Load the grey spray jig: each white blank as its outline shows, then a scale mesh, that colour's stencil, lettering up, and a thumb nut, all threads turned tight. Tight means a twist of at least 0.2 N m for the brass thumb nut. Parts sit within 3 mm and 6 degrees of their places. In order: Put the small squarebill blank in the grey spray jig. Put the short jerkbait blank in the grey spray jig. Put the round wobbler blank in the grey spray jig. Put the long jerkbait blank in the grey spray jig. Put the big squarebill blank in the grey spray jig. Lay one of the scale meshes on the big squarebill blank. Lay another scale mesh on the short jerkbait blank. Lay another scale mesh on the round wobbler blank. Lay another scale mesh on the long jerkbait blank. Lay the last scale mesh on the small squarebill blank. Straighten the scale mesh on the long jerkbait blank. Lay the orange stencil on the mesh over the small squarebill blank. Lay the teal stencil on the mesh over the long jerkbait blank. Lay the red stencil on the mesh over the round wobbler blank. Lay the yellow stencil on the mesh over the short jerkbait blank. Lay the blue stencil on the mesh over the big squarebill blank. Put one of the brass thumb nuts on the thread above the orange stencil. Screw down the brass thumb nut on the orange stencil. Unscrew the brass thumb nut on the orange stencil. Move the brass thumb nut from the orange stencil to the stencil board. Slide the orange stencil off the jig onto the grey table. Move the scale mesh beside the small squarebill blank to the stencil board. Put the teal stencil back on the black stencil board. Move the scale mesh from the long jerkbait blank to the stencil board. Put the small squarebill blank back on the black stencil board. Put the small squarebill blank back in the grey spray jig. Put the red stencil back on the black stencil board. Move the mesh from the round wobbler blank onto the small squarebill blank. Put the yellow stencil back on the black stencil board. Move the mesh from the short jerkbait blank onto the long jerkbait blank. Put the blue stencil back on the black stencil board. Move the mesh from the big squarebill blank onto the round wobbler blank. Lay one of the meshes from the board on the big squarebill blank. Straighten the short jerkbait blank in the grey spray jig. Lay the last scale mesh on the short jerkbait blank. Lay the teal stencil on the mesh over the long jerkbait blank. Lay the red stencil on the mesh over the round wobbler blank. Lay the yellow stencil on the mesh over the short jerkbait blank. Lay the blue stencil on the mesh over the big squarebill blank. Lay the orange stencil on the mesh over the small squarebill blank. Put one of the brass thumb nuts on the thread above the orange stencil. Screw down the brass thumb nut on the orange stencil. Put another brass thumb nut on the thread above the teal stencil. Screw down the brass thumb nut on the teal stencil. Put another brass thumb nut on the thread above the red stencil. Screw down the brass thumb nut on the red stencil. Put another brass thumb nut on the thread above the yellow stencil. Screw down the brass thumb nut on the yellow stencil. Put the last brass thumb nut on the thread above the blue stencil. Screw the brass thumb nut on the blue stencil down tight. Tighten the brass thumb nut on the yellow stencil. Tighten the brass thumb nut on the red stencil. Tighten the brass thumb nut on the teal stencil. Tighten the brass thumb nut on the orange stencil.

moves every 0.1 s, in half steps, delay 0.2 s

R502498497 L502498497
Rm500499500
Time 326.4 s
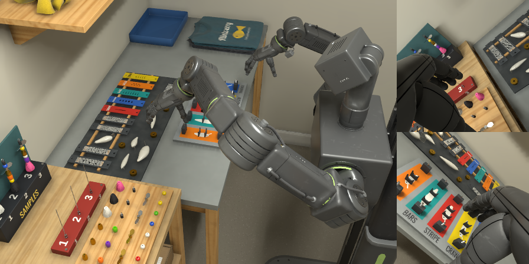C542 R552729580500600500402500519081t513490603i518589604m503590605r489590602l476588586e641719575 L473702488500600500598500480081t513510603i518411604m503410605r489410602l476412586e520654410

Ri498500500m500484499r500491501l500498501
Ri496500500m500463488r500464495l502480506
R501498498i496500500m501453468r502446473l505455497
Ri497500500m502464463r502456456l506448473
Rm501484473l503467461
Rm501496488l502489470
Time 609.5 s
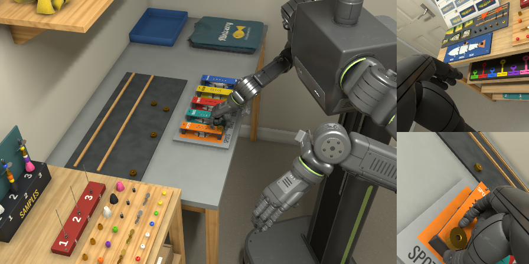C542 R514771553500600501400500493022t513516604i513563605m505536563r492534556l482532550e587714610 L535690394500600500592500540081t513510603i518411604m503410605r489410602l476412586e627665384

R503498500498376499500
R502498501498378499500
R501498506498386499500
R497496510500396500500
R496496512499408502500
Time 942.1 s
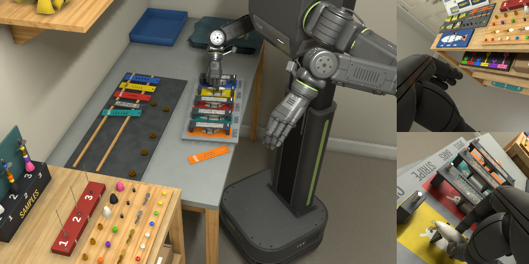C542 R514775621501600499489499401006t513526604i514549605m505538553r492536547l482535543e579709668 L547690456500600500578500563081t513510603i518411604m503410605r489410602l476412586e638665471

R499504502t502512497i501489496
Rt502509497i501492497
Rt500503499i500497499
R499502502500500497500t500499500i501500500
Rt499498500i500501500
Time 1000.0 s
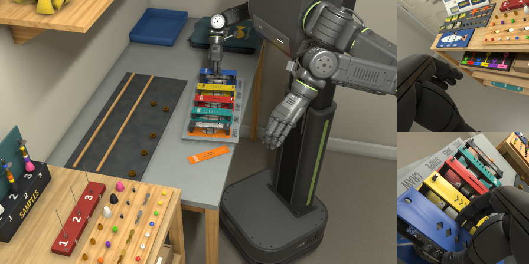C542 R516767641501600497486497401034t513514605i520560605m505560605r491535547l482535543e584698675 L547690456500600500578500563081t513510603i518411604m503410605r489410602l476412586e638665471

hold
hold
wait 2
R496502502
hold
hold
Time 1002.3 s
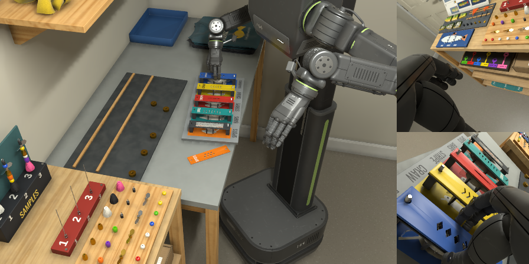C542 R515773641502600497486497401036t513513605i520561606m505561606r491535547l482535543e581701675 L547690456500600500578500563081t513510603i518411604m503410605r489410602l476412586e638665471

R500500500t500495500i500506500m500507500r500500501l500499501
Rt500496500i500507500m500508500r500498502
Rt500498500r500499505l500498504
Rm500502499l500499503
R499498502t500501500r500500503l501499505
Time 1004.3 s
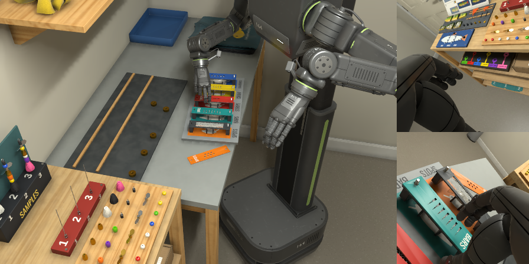C542 R501763585502600499513499401048t512509605i520569606m505570605r492534555l482533550e533722667 L546690456500600500578500563081t513510603i518411604m503410605r489410602l476412586e638665471

R501508340499476502500e400530369
R506518340499478502500
R509530345499480502500
R513550368499482502500
R512566399498486503500
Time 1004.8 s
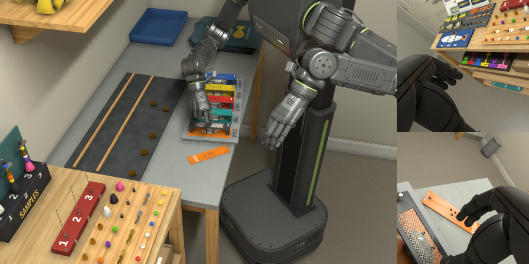C542 R501765551501600500529500404048t512509605i520569606m505570605r492534555l482533550e514729639 L546690456500600500578500563081t513510603i518411604m503410605r489410602l476412586e638665471

R509568440
R506556472497496500500
R503534492497498500500
R502516501
hold
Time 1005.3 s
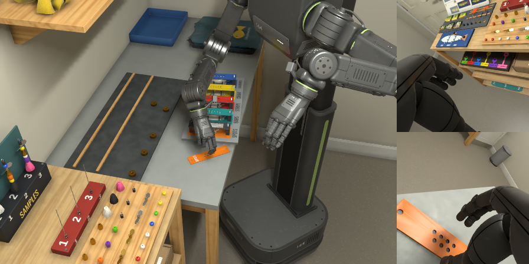C542 R502778534500600500536500407048t512509605i520569606m505570605r492534555l482533550e514730625 L546690456500600500578500563081t513510603i518411604m503410605r489410602l476412586e638665471

hold
R502500501
hold
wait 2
R503498502
hold
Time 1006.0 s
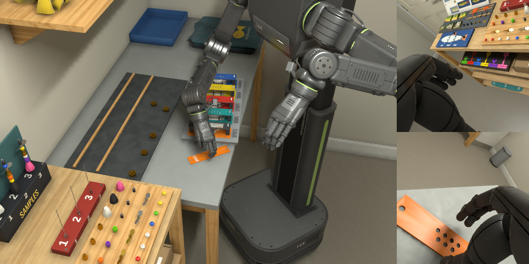C542 R503779534500600500537500407048t512509605i520569606m505570605r492534555l482533550e514730626 L546690456500600500578500563081t513510603i518411604m503410605r489410602l476412586e638665471

hold
hold
R500498503
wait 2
Ri500501500m500499500
Rt500496501i498506501m499491498
Rt500489500i496514500m499478485
Rt500483499i495517499m499471469
Rt500485498i494514498m500477466
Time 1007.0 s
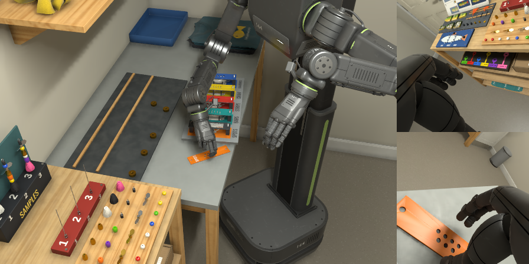C542 R503779534500600500537500407049t512507605i519573606m505564604r492534555l482533550e514730626 L546690456500600500578500563081t513510603i518411604m503410605r489410602l476412586e638665471

Rt500490498i496507498m501489476
Ri498502499m501497487
Rm501499493
Rm500500496
Rt500505501i500495501
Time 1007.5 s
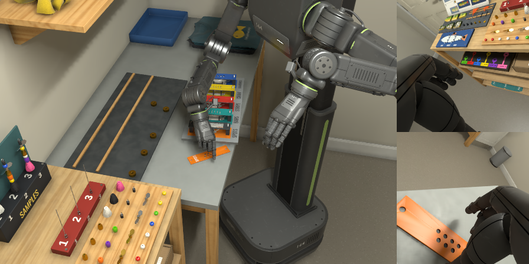C542 R503779534500600500537500407060t512490603i513588604m505537565r492534555l482533550e514730626 L546690456500600500578500563081t513510603i518411604m503410605r489410602l476412586e638665471

R500498503501500498500t500509500i500490497
Rt500512495i500488492
Rt500513489i500490489
Rt501511490i500494492
Rt500505499i500497500m500500499r500500499l500500499
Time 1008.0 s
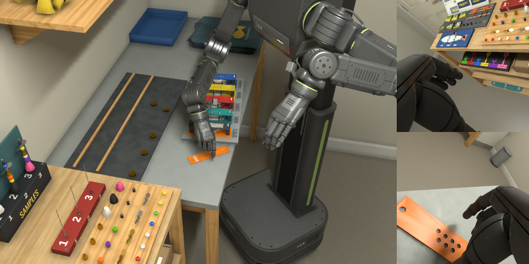C542 R503779534501600500537500407042t513501602i513574600m505537562r492534555l482533550e514730625 L546690456500600500578500563081t513510603i518411604m503410605r489410602l476412586e638665471

Rt500500498i500500498m500499500r500500501l500499500
Rt500501497i500501499m500500501l501500500
Rt500503497i500498498m500500499r500501500
Rt500506499i501494500m500500497r500500497l500500498
Rt500500498i500498497m500501500r500500499l499500500
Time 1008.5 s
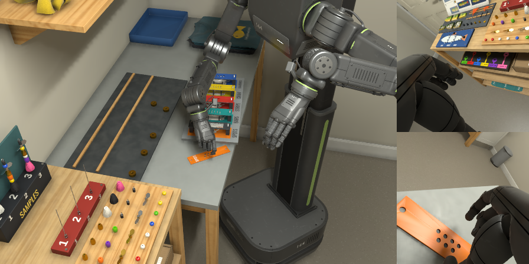C542 R503779534501600500537500407032t513509593i513571595m505536562r492534556l483533550e514730625 L546690456500600500578500563081t513510603i518411604m503410605r489410602l476412586e638665471

Rt500500499i500501500m500500501
Rt500498498i500503498r500500502l500500501
Ri500501500r500500501
R502506501t500503500i500496499m500500499r500500499l501500499
R503516500499496502500t499500500i499500500m500500501r500500501l501500500
R503526500t500502500i500498499m500500499r500500499
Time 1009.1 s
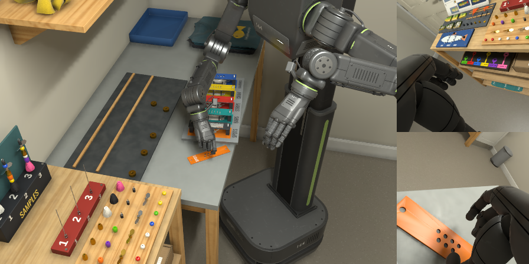C542 R503779534501600500537500407031t513510591i513569593m505537562r492534555l482533550e514730625 L546690456500600500578500563081t513510603i518411604m503410605r489410602l476412586e638665471

R502530501t500504499i500496499m500500497r500500498l500500498
R500530503t500498499i500501498m500500501r500500501l500500501
R500526503i500502499m500500501r500500501l500500501
R500520503m500500502
R500512503
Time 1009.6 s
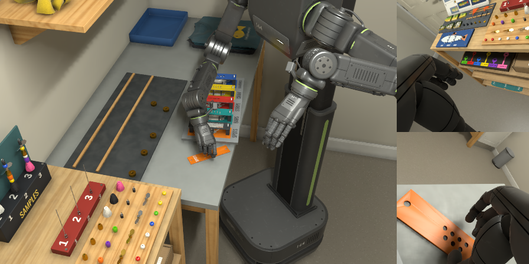C542 R503784534500600500538500408027t513512591i513567591m505536561r492533555l482533549e515731624 L546690456500600500578500563081t513510603i518411604m503410605r489410602l476412586e638665471

Ri500501500
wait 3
R502500501
hold
hold
Rt500502500i500497500
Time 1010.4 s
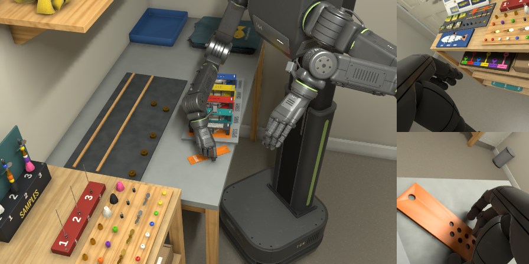C542 R503787534500600500538500408031t513510591i513569591m505537562r492534555l482533550e515731624 L546690456500600500578500563081t513510603i518411604m503410605r489410602l476412586e638665471

Rt501505500i501495501
hold
Rt501505500i501495500
Ri500495500
Ri500495500
Rt500502500i500495500
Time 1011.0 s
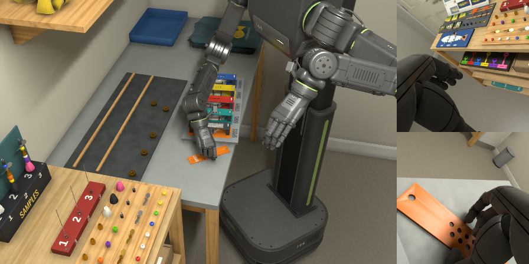C542 R503787534500600500538500408022t514516591i514562592m505537562r492534555l482533550e515731624 L546690456500600500578500563081t513510603i518411604m503410605r489410602l476412586e638665471

Rt499499499i500498499
R500500503t500502499i501496498m500500498r500500499l500500499
Rt500504499i501496498m500500497r500500497l500500498
R500500503l501500498
Rt500506498i501494498m500500497l501500498
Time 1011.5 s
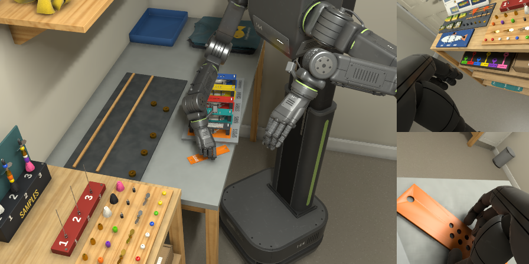C542 R503787534500600500538500408021t514515591i514561592m505537561r492534554l482533549e515731624 L546690456500600500578500563081t513510603i518411604m503410605r489410602l476412586e638665471

Ri501493498r500500498l501500498
Rm500500497r500500498
hold
Rt500505499m500500497r500500498l500500498
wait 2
Rm500501498r500501498l500501498
hold
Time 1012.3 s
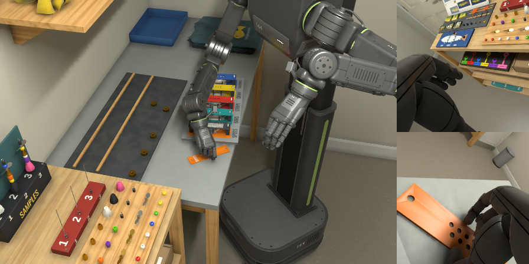C542 R503787534500600500538500408021t514516591i514561592m505537554r492534549l482533544e515731624 L546690456500600500578500563081t513510603i518411604m503410605r489410602l476412586e638665471

hold
R500498503
R500492503r499501499l500501499
R500486503
R500480503
R500478503
R500476503
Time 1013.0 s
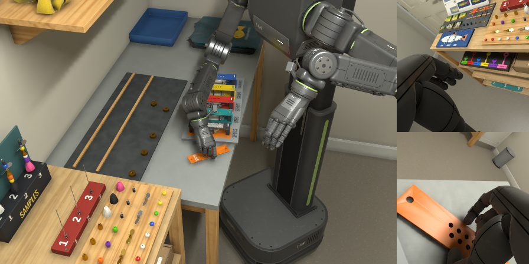C542 R503785534500600500538500408021t514515591i514561592m505538553r491535547l482535543e515731624 L546690456500600500578500563081t513510603i518411604m503410605r489410602l476412586e638665471

hold
hold
R500496500
hold
hold
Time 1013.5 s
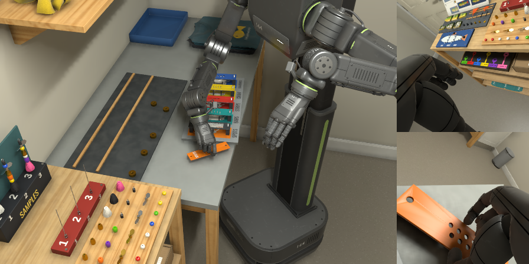C542 R503782534500600500538500408021t514515591i514561592m505538553r491535547l482535543e514730625 L546690456500600500578500563081t513510603i518411604m503410605r489410602l476412586e638665471

hold
R500484503
R501464506
R503434517500508500500
R505414534500518500500
R507414568501530498500
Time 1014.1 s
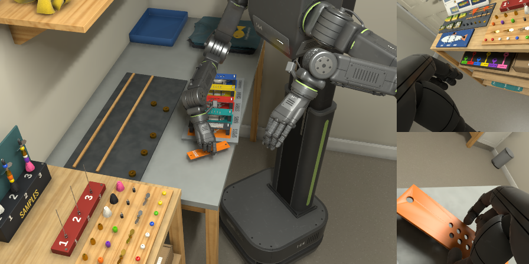C542 R503779534500600500538500408021t514515591i514561592m505538553r491535547l482535543e513730626 L546690456500600500578500563081t513510603i518411604m503410605r489410602l476412586e638665471

R509428599501538498500
R512454623501544498500
R513474634500546497500e567482631
R514490639500548497500
R515500638501544498500
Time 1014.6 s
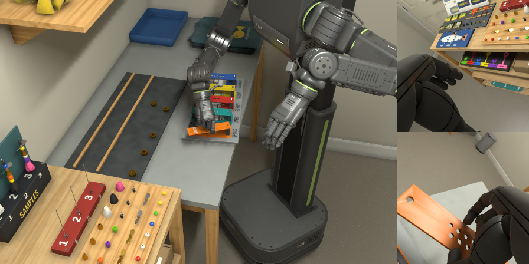C542 R504764551501600500514500401021t514515591i514561592m505538553r491535547l482535543e520729648 L546690456500600500578500563081t513510603i518411604m503410605r489410602l476412586e638665471

R513510624501538498500
R511522603501528498500
R507532568
R504536535503508500500t501505498r500501499
R501526513
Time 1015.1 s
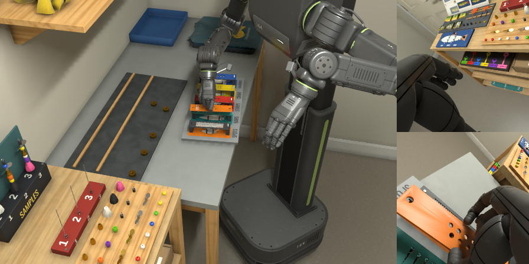C542 R507765577503600499486499401021t514515591i514561592m505538553r491535547l482535543e534719671 L547690456500600500578500563081t513510603i518411604m503410605r489410602l476412586e638665471

R500514503
hold
hold
hold
R499500494
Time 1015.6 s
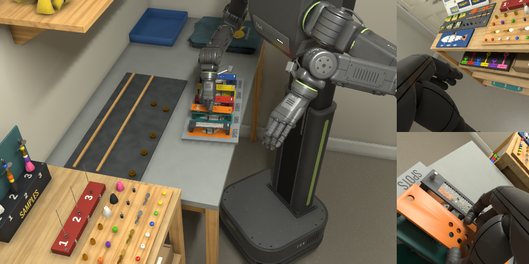C542 R507769579503600500484501401021t515515591i514561592m505538553r491536547l482535542e535719671 L546690456500600500578500563081t513510603i518411604m503410605r489410602l476412586e638665471

R497500483
R496500462498498499500
R491500444
R491502431497496500500
R489502430
R493500442500496500500
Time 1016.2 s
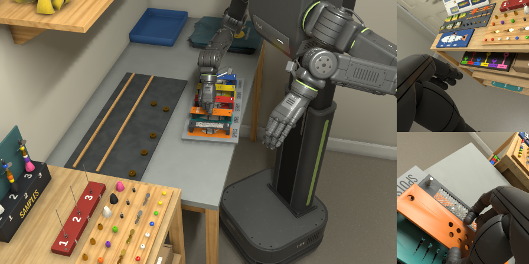C542 R506770572503600500485500401021t515515591i514561592m505538553r491536547l482535542e533724663 L547690456500600500578500563081t513510603i518411604m503410605r489410602l476412586e638665471

R494500461
R497498480
hold
R500498500497500500500
hold
